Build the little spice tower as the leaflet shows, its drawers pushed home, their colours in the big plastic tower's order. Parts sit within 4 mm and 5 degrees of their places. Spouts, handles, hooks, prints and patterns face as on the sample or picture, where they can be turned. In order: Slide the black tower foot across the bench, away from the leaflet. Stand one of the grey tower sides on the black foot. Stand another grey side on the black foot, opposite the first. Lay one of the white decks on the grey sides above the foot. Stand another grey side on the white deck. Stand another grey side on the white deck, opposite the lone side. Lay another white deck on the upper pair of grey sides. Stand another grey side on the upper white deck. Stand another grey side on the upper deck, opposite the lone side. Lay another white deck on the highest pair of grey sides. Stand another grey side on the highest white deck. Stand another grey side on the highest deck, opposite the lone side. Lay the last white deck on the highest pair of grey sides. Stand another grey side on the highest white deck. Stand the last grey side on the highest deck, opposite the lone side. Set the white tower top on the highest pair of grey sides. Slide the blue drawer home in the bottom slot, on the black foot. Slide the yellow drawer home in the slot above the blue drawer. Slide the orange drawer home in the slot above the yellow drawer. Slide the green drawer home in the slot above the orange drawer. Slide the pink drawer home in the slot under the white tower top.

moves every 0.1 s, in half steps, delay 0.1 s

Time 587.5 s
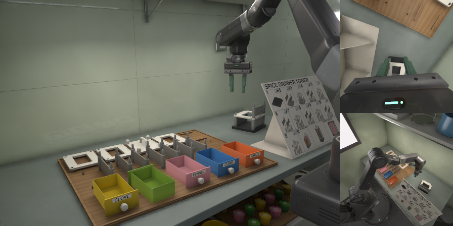C514 R573552543502600503413500550040e587454458

R415502433503480500500
R414504434503480500500
R414504434503478500500
R414504434503478500500
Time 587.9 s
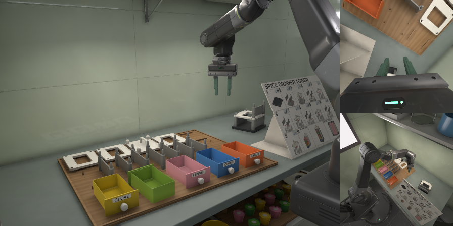C514 R554553528502600506407500536040e579449448

R414506434503478500500
R415506435503476500500
R415506435503476500500
R415508435503478500500
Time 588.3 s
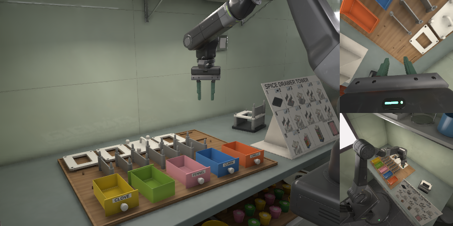C514 R535554514502600509402500519040e572448439

R415510435503478500500
R415510435503478500500
R415510435504476501500
R415510435504476501500
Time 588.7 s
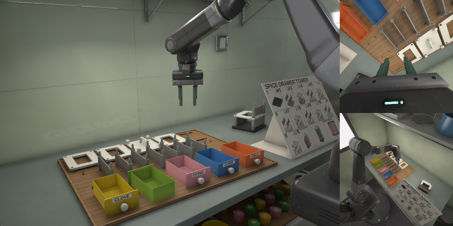C514 R515557500501599512400501501040e563448432

R417510434504478501500
R415512435503478503500
R415514435501478501500
R417514437501480501500
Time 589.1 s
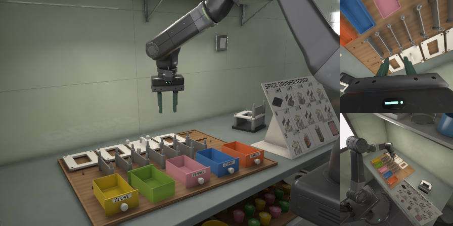C514 R496559485498599515401500484040e555450425

R417516437503480503500
R417518437503480503500
R417520437503480503500
R418522438503480503500
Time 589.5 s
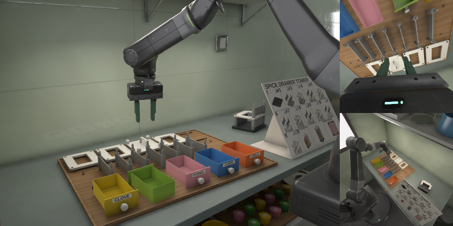C514 R477563471495599516405500468040e545456418

R420526437501482501500
R421530438501484501500
R427538443503486503500
R436544452503486503500
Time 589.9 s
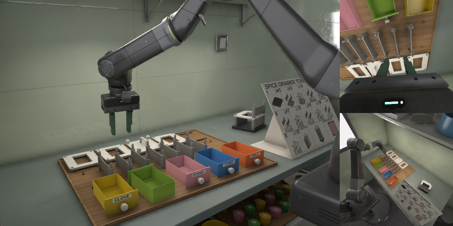C514 R458570457492598517411500455040e534464412

R458542466501490501500
R478534482500494503500
R494518495
hold
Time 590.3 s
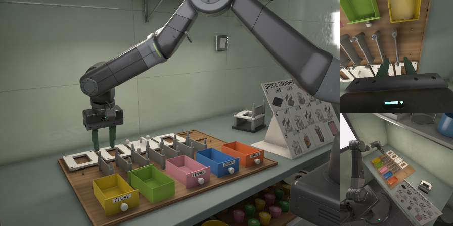C514 R448579450490598518414500449040e526473408

R503498500500500500500
hold
hold
hold
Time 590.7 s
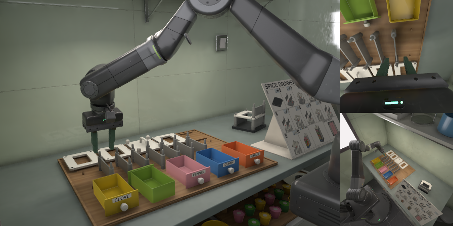C514 R447580449489598518414500448040e526473408

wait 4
R506498500
R507498501
hold
hold
hold
R504520498
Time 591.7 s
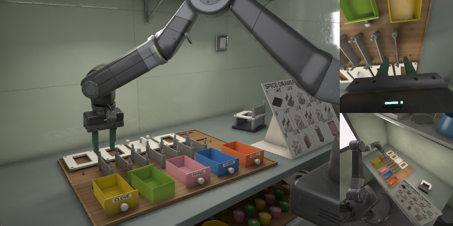C514 R448580450489598518414500448040e526473409

R506544500
R504558501
R504558501
R504552498
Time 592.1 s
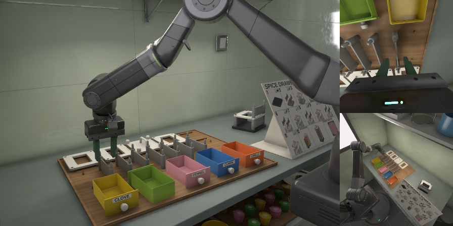C514 R448588450489598518414500448040e523477409

R503538500
R503520500
hold
R503498500
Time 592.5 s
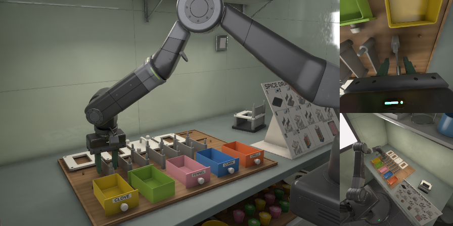C514 R448597450489598518414500448040e521482410

hold
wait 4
R503476500
R503452500
R501436499
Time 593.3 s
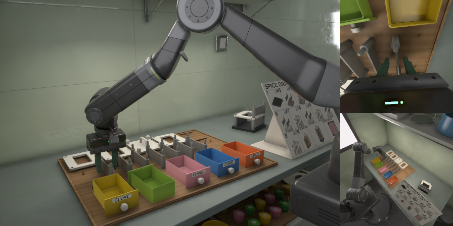C514 R448596450489598518414500448040e521481410

R501436499
R501444499
R503458500
R503476500
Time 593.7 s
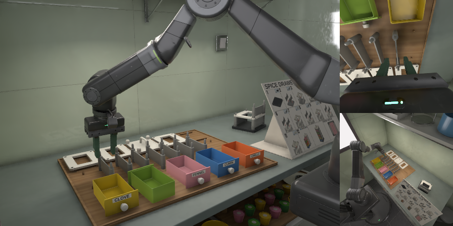C514 R448583450489598518414500448040e525474409

hold
hold
hold
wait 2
R501520499
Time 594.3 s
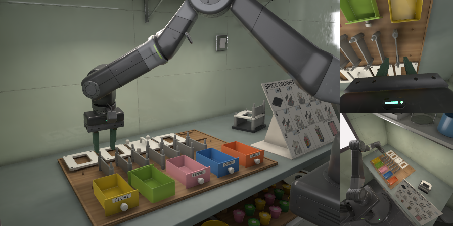C514 R448580450489598518414500448040e526473409

R500544497
R499558499
R501558499
R503550500
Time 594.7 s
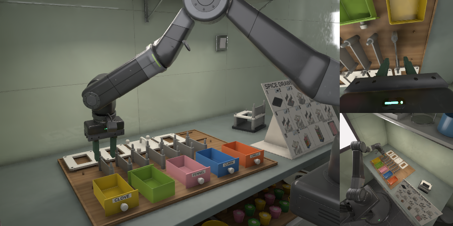C514 R448588450489598518414500448040e523477409

R503538500
R503520500
R503504500
hold
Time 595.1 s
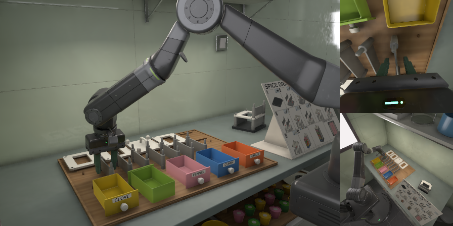C514 R448597450489598518414500448040e520482410

hold
R503498500500500500460
hold
hold
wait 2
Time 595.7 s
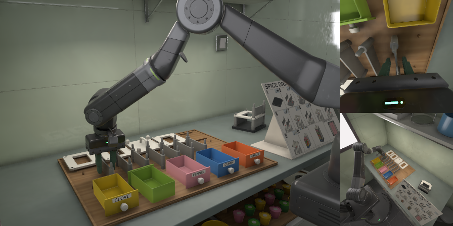C514 R448597450489598518414500448022e520482410

hold
hold
hold
R503470500
R506438503
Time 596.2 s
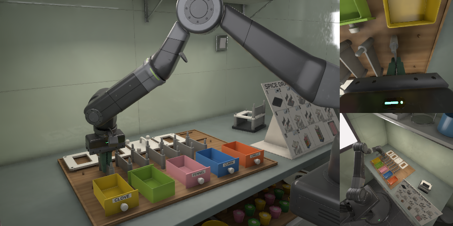C514 R448597450489598518414500448003e520482410

R520416516500502500500
R537412534500506500500
R550420552500512500500
R562436563500516500500
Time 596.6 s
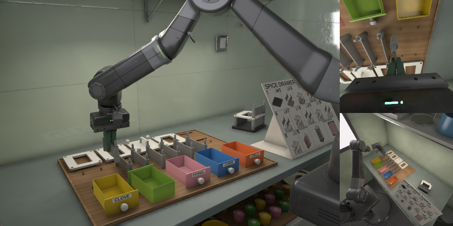C514 R453579455489598518413500451003e527472411

R569454572500516500500
R575466575500516500500
R578476575500518500500
R581482575501520499500
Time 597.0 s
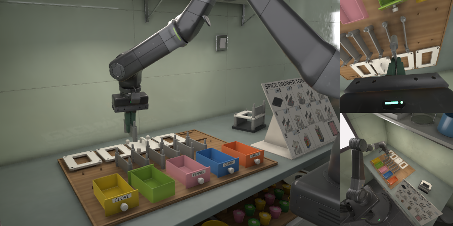C514 R468570471492598519407499462003e537462418

R582486573501520499500
R583486572500520500500
R585484573500520500500
R585484573500522500500
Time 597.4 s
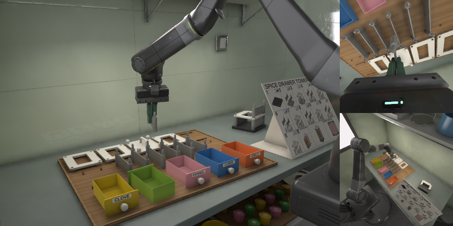C514 R486567487495598520403500477003e546457425

R582484573500522500500
R582486573501522499500
R583486572501522499500
R583486572500524500500
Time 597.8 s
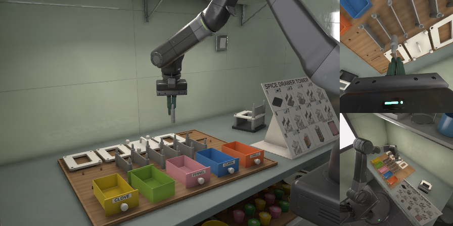C514 R504564504499598521400500494003e554455433

R583488572500524500500
R582490573501522499500
R582490573501522499500
R582490573500524500500
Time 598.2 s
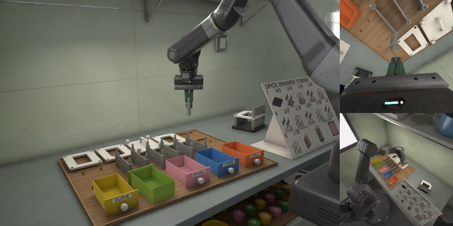C514 R523562521502598520401500512003e562454442

R582492573500524500500
R579492573500522500500
R581494572501522499500
R582496573501522499500
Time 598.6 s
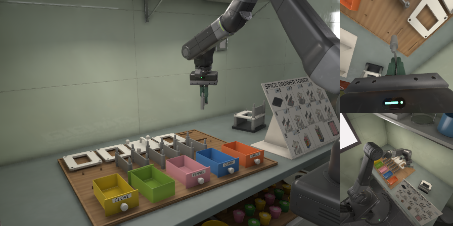C514 R540561537506598519404500529003e569457451

R581498572500522500500
R581498572500522500500
R581500572503520500500
R579502573503520500500
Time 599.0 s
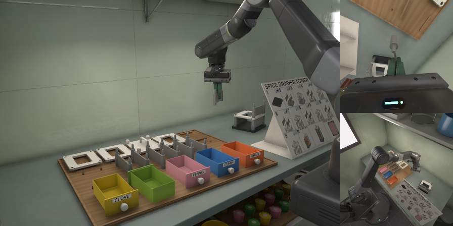C514 R558560554509598518411500545003e575462462

R579506573500520500500
R579508573500518500500
R579514570501518499500
R578518569501516499500
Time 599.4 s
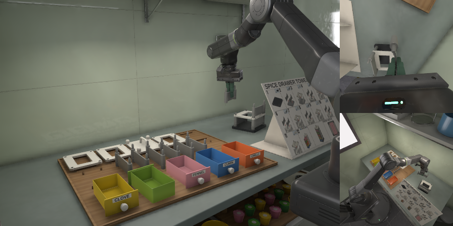C514 R576562571512598516418500558003e582472473

R570530565501514499500
R562538557500514500500
R541540535501510501500
R520536516503506500500
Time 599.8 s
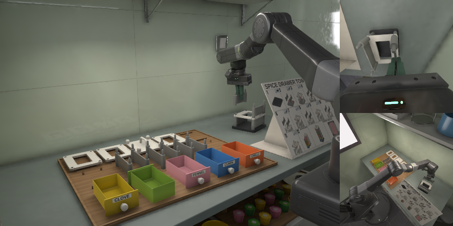C514 R591570585513598514425501567003e588488485

R506518503
R501504499
hold
hold
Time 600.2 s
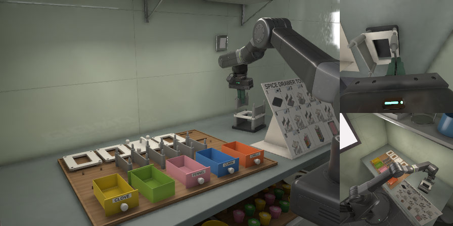C514 R593574586514598515426500568003e590492488

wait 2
R498498496
R496498496
hold
R498496496
hold
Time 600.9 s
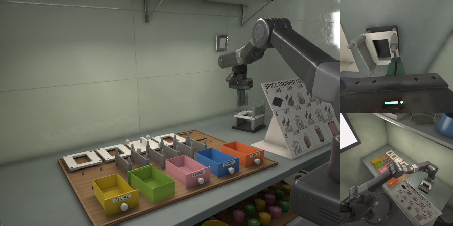C514 R592574586514598515426500568003e589492488

hold
hold
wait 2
R500512497
R501524499
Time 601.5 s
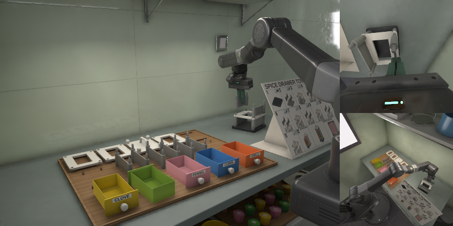C514 R592574586514598515426500568003e589492487

R501524499
R500516497
R500516497
R500516497
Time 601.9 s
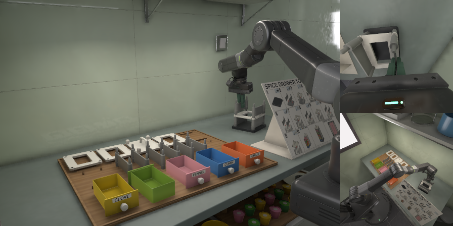C514 R592579586514598515426500568003e589494488

R500518497
R500522497
R500520497
hold
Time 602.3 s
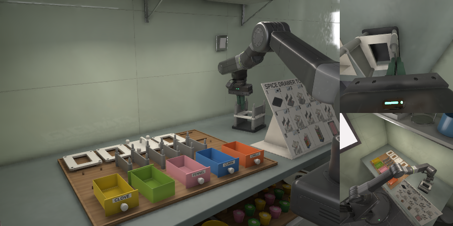C514 R592582586514598516426500568004e589496489

R500506497
R500502497
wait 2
R500500497499500501537
hold
R501498496
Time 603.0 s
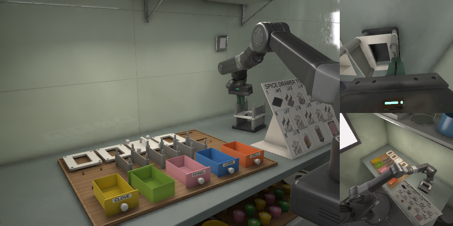C514 R592581586514598515427500568003e589496489

hold
R500496497
hold
hold
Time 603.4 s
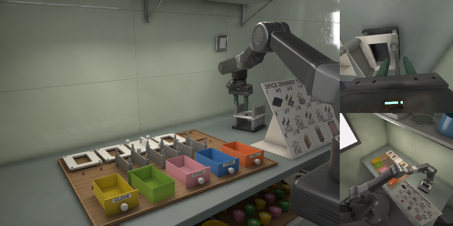C514 R592581586514598515427500568040e589496489

hold
R500498497
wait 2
R500470497
R500442497
R497416494
R488406489
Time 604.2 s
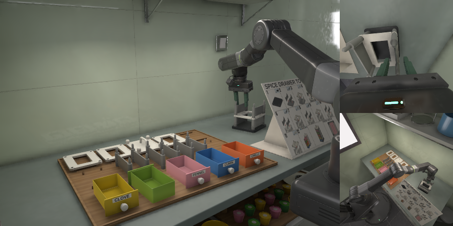C514 R592575586514598515426500568040e589493488

R462416470500492500500
R437438453497482500500
R421464441496474502500
R415488438496470504500
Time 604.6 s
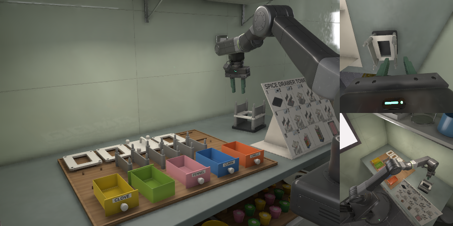C514 R585558580512598515422500563040e587481481

R417500440494468503500
R421506441494466503500
R423510442494466503500
R427510443494466503500
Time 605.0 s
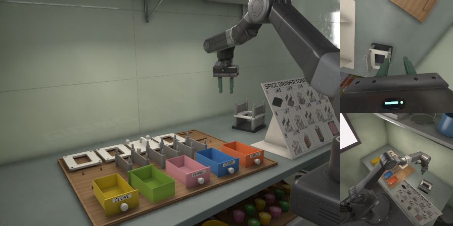C514 R566558568507599514409500542040e580472472

R430512446496464502500
R431512447494464500500
R430514449493466502500
R432516450493466502500
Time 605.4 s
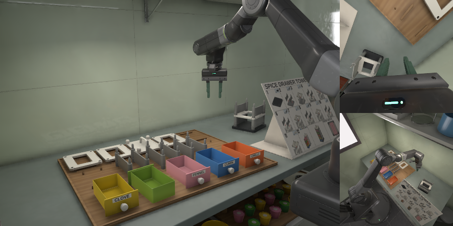C514 R550560556502599511401500516040e574468466

R434518447494466500500
R433518446494466500500
R431522447494466500500
R430526446494464500500
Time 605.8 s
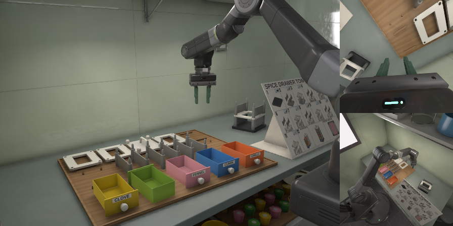C514 R535565545499600507401500489040e567468462

R428532445496464499500
R430538446494466497500
R436548449494470497500
R445554457496474499500
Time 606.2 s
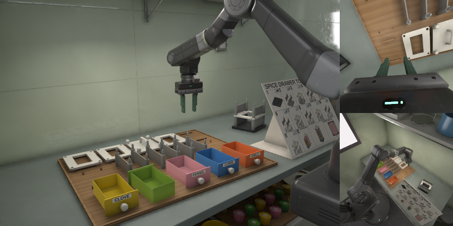C514 R519572533500600502407501463040e558471458

R466548472497480500500
R485538486499486501500
R497520494
hold
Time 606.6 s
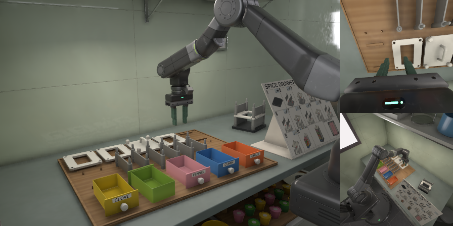C514 R511583527500600500414500448040e551476458

R501498499
hold
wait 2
R503498500
R504500501
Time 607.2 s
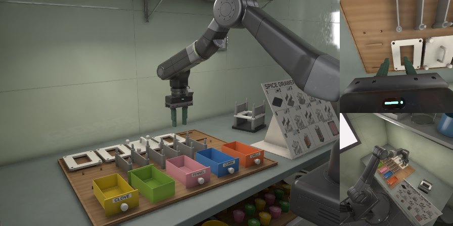C514 R510584526500600500415500448040e551477458

hold
hold
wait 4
R501516499
R501534499
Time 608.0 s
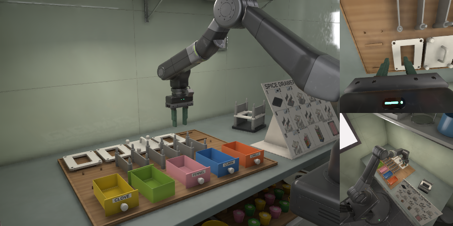C514 R511584527500600500415500448040e551477458

R501546499
R501548499
R501544499
R501534499
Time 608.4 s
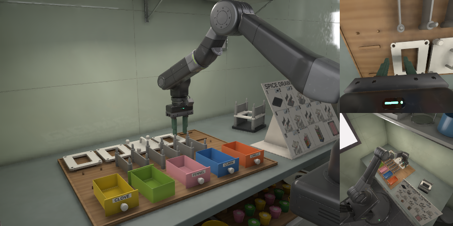C514 R511595527500600500415500448040e549482461

R501530499
R501524499
R501514499
hold
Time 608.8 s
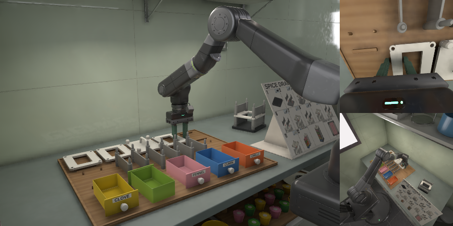C514 R511601527500600500415500448040e548486462

hold
hold
R501498499500500500460
hold
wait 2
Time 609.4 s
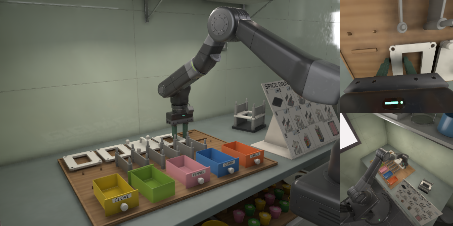C514 R511601527500600500415500448031e548486462

hold
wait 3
R501470499
R507440501
R530422512500506500500
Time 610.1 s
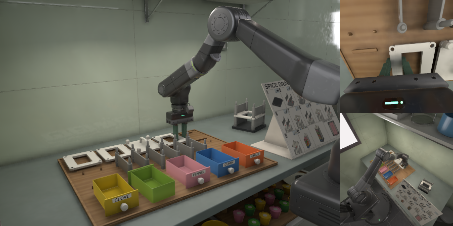C514 R511599527500600500415500448029e548485462

R555420523500514500500
R571424530500520500500
R581432534500528500500
R585442535499532499500
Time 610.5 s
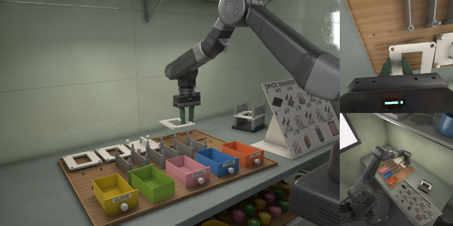C514 R521582531500600500410500456029e557474461

R586448536499534499500
R588454538500536500500
R588456538500536500500
R585462535500536500500
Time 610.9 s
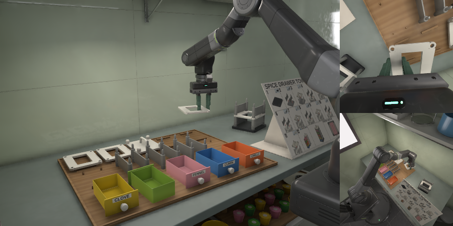C514 R540571540500600500402500481029e568468463

R583466534501536499500
R585468535501536499500
R585470535500536500500
R586474536500536500500
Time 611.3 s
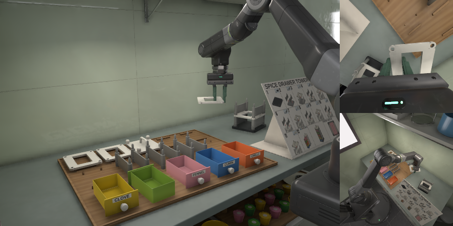C514 R559563548500600500400500509029e579465466

R586476536500536500500
R588478538500536500500
R592482539501536499500
R596488540501536499500
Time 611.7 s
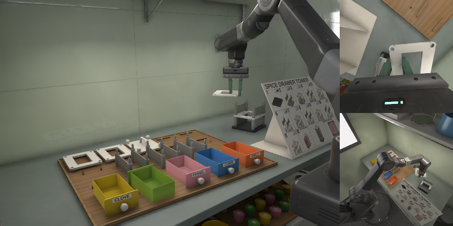C514 R579558557500600499407500537029e588466471

R596494540500534500500
R591510537500530500500
R579526532503526500500
R552534521503520500500
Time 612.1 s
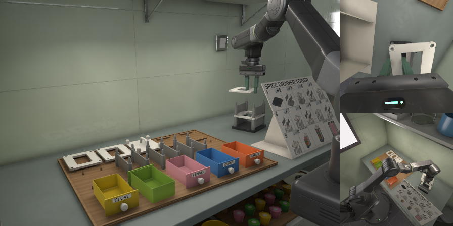C514 R600558566500600499420500560029e598472478

R523532508500512500500
R506520500500506500500
hold
hold
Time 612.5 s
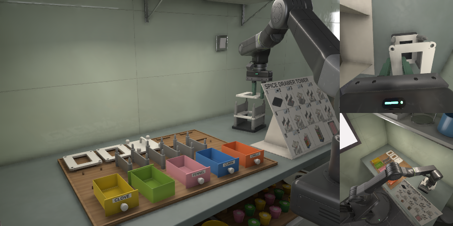C514 R607565569500600499427500568029e602477481

hold
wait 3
R497496497
hold
hold
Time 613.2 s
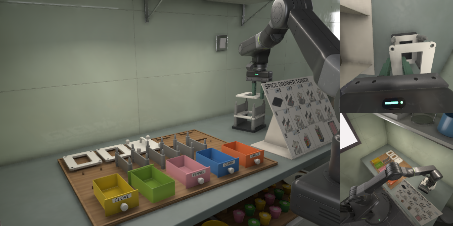C514 R607565569500600499427500568029e602477481

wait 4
R492510488
R487524482
R488526486
R497524494
